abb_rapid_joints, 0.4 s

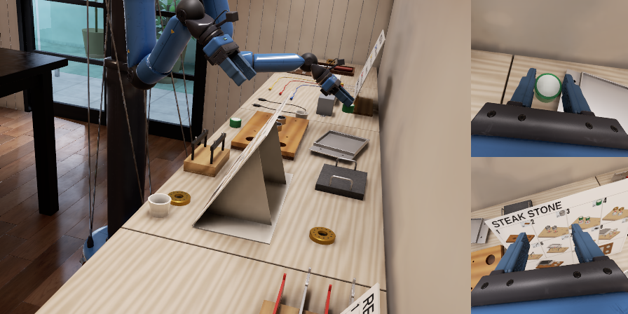R joints 24 0 140 21 -94 162, 497 -313 322, 77 6 -64, 7 -100 0, 70. L joints 21 10 87 17 -44 159, 656 387 134, 82 10 -56, 11 -99 0, 44. Torso joints 801. Base. Camera 976 -1450 603, -36 85 -38, 90 43 10
T_ROB_R: MoveAbsJ [24.1,0.4,140.3,21.4,-93.9,162.5], vmax, fine, tool0;
T_ROB_R: g_MoveTo 70.4;
T_ROB_L: MoveAbsJ [20.9,10.1,87.4,17.2,-43.7,159.1], vmax, fine, tool0;
T_ROB_L: g_MoveTo 43.9;
Set_torso [801.5];
Set_base [0.0,0.0,0.0];

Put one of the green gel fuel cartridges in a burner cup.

T_ROB_R: MoveAbsJ [24.9,0.2,140.4,22.1,-93.9,162.1], vmax, fine, tool0;
T_ROB_L: MoveAbsJ [20.7,9.7,88.3,16.8,-43.9,159.5], vmax, fine, tool0;
T_ROB_L: g_MoveTo 33.9;
Set_base [-4.6,-9.1,0.3];
